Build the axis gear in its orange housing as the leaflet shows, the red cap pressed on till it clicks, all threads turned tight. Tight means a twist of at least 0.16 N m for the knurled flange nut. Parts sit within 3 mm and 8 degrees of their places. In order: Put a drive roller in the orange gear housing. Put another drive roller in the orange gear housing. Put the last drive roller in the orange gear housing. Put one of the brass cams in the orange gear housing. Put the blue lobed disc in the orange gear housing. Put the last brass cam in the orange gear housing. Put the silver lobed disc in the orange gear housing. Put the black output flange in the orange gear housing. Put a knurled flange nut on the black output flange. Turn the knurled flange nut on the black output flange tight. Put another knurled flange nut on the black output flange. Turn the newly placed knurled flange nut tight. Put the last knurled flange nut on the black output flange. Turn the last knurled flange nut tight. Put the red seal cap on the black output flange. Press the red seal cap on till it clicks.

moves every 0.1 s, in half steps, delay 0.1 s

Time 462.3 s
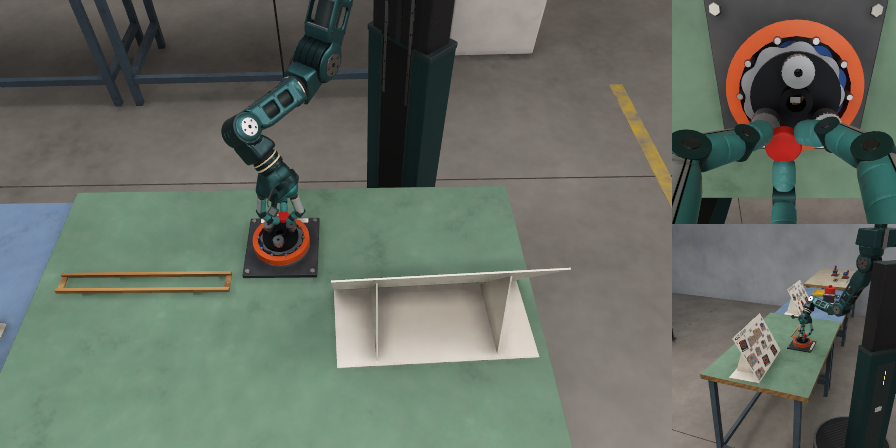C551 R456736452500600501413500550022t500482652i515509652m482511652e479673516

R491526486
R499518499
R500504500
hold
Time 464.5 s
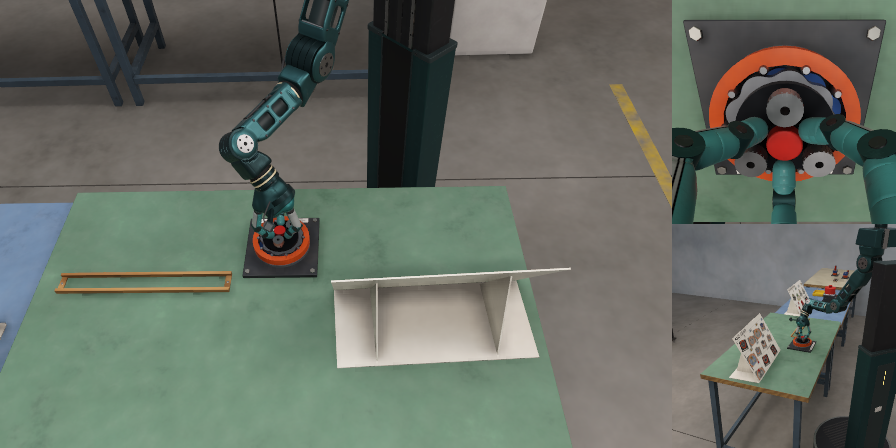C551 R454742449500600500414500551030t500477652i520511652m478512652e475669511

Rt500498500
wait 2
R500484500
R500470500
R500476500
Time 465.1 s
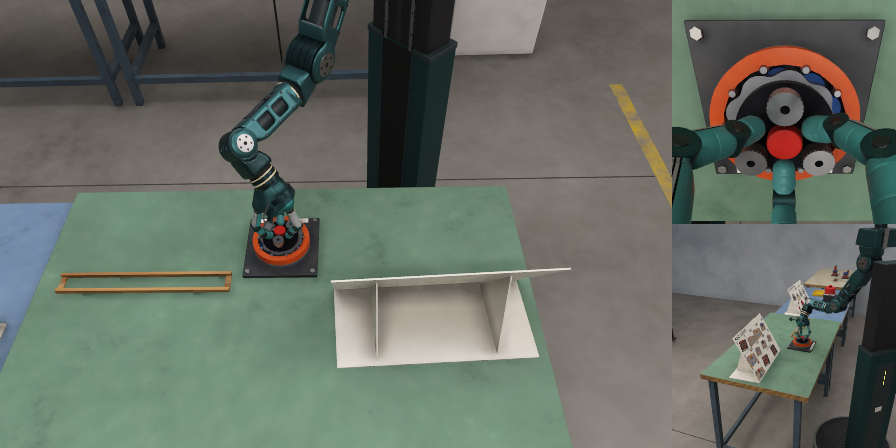C551 R454742449500600500414500551033t500475652i521512653m478512652e476669511

hold
hold
hold
Rt500502500i497498500m502499500
Rt500508500i492496500m506496500
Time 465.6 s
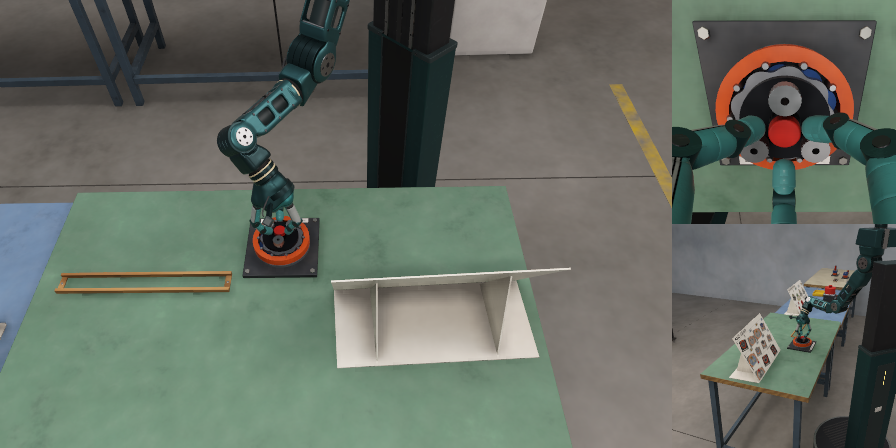C551 R454738449500600500414500551033t500475652i521512653m478512652e476669511

Rt500511500i490494499m510494500
Rt500510500i495497499
Rt500505500i495497500m504498500
Rt500501499i498499499m501499499
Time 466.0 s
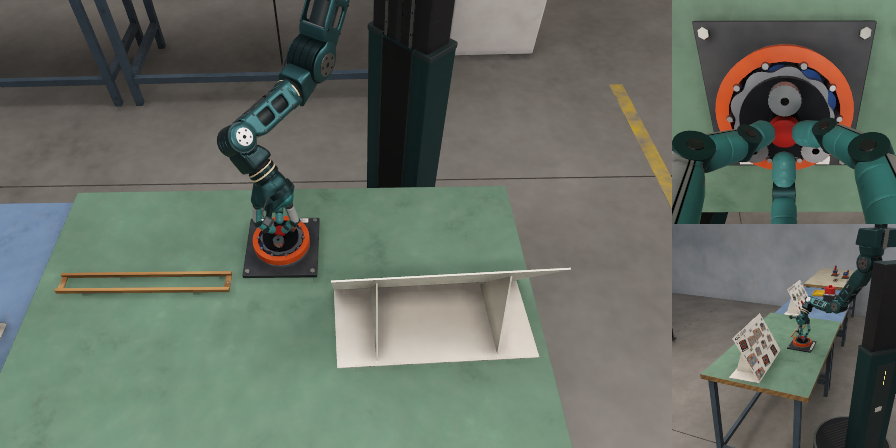C551 R454738449500600500414500551014t500485652i513508652m486508652e476669511

Rt500505497i491495496m507496496
Rt500501499i498499499m502499499
Rt500507498i492496496m508495496
Rt500510496i488493493m512493493
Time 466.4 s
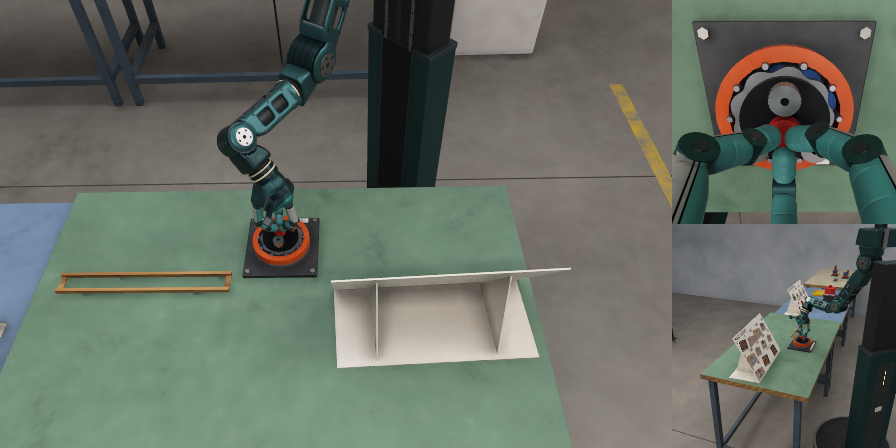C551 R454738449500600500414500551004t500489650i508505650m491505650e476669511

Rt500513494i485491490m516491490
Rt500496502i505503503m496502503
Rt500495503
R500504500m495503503
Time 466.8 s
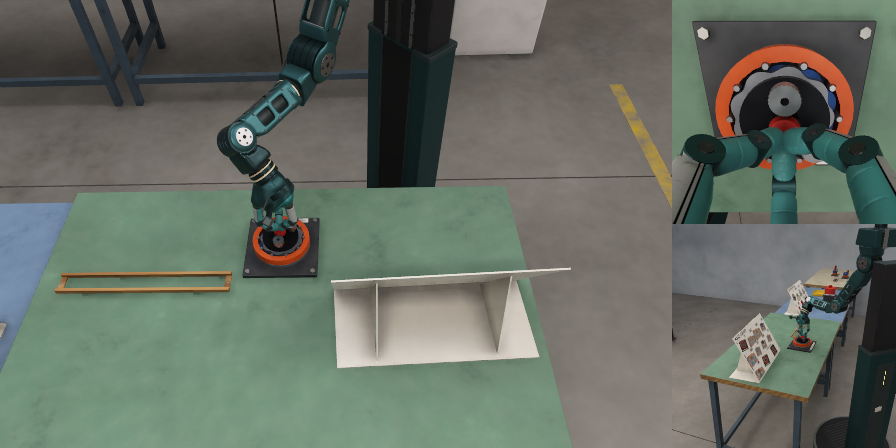C551 R454738449500600500414500551001t500491651i507504650m493504650e476669511

R500508500
R500510500m499501501
R500510500
R499510501500502500500
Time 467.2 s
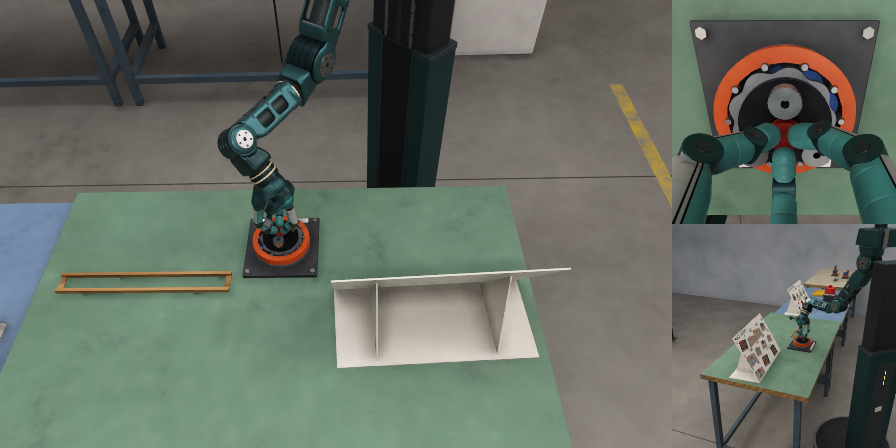C551 R454739449500600500414500551008t500488653i511506652m489506652e476669511

R499514501
R499518501
R500518500
R501520501i501500501
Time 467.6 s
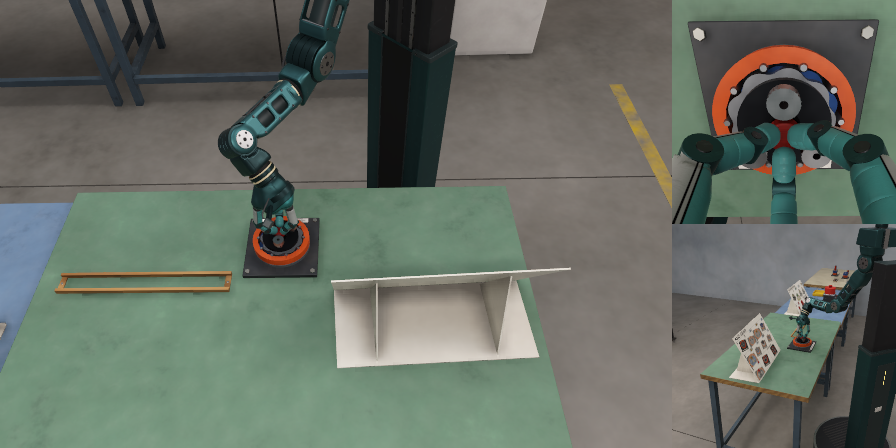C551 R454740449500600500414500552008t500488653i511506652m489506652e476669511

hold
hold
R500508503i501501502m499500502
R500500503
R500492500
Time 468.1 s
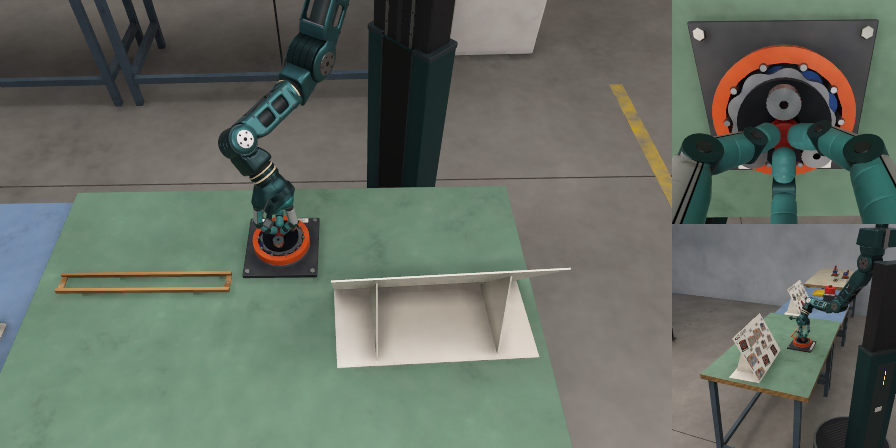C551 R454740449500600500414500552008t500487653i511506652m490506652e476669511

R500486500
hold
Ri500500499m500500499
hold
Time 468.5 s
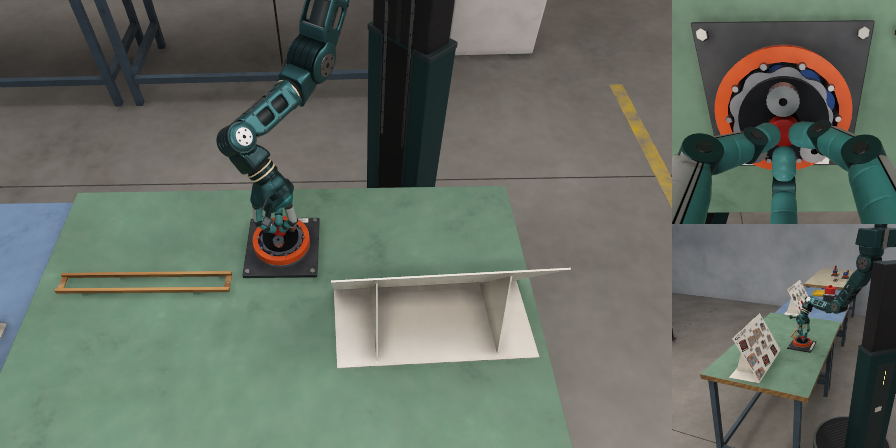C551 R454738449500600500414500552009t500487653i512507653m489507653e476669512

R500500500
hold
Rt500497500i502501500m498501500
Rt500492500i507504500m493504500
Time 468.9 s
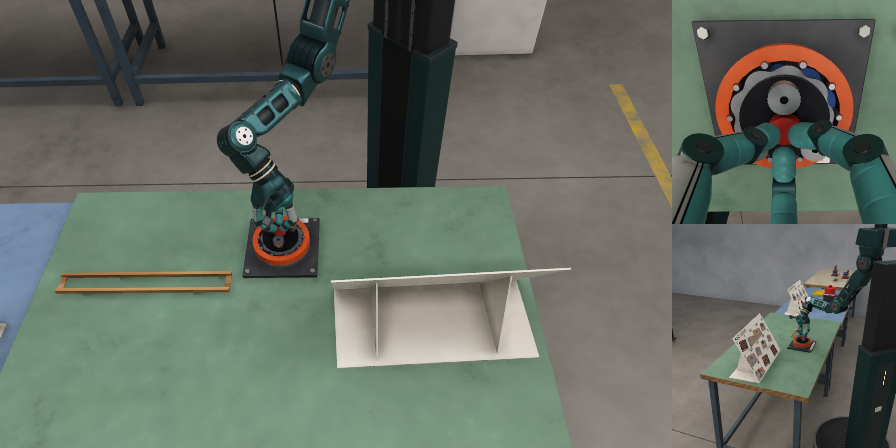C551 R454738449500600500414500552009t500487653i511507652m489506652e476669512

Rt500487500i511507500m488507500
Rt500489500m490506500
hold
hold
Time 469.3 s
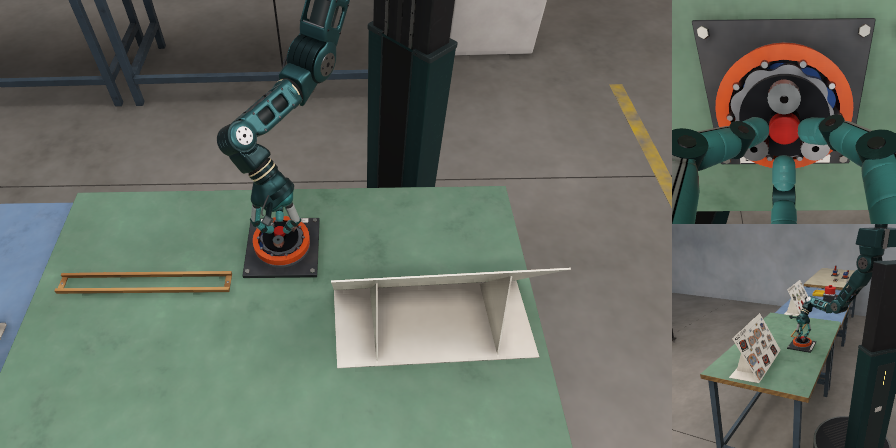C551 R454738449500600500414500552030t500476653i520512652m480512652e476669512

R500502500
R500508500
R500516500500502500500
R500520500
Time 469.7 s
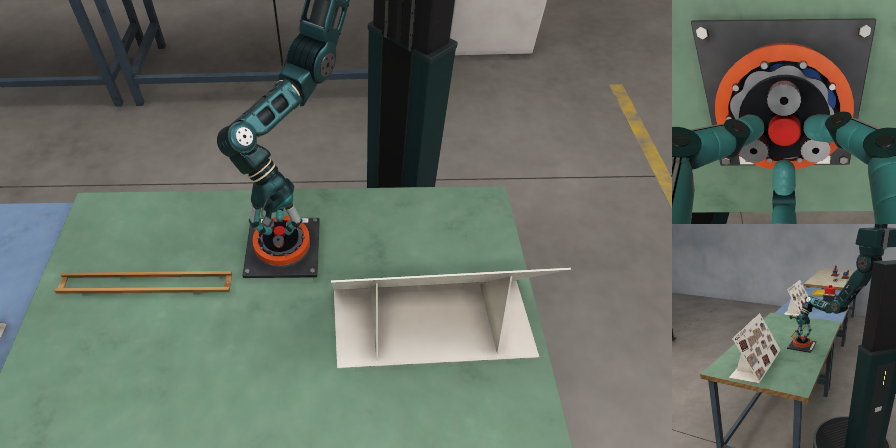C551 R454739449500600500414500552036t500474653i523513652m477513652e476669512

R500518500
R500510500
hold
R500500500
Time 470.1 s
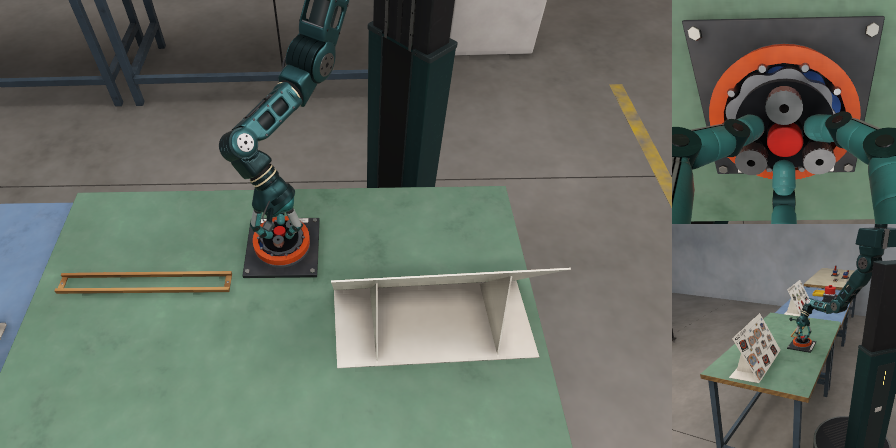C551 R454742449500600500415500552036t500474653i523513652m477513652e476669511

hold
Rt500504500i498499500m502499500
Rt500506500i496498500m504498500
hold
Rt500506500i496497500m504498500
Rt500506500i496497500m504498500
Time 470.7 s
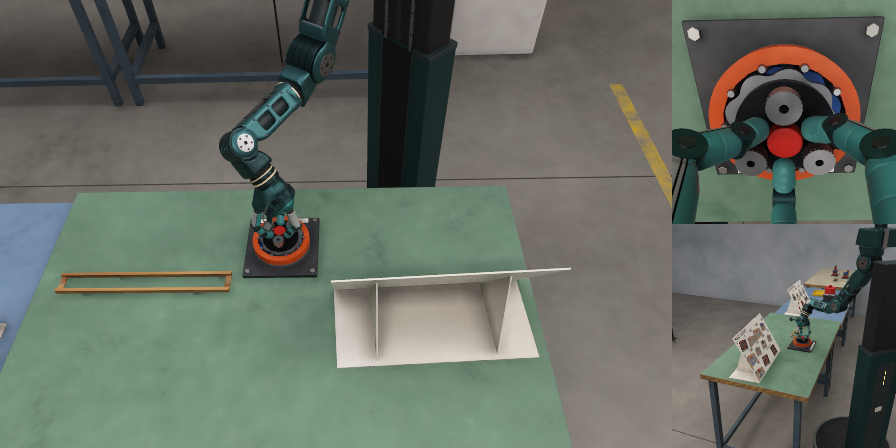C551 R454742449500600500415500552028t500479653i520512653m480512652e476669511

Rt500506500i496497500m504498500
Rt500500499i499500500m504497500
Rt500505497i495497497m505497497
Rt500509495i489494494m510494494
Rt500510496m509495495
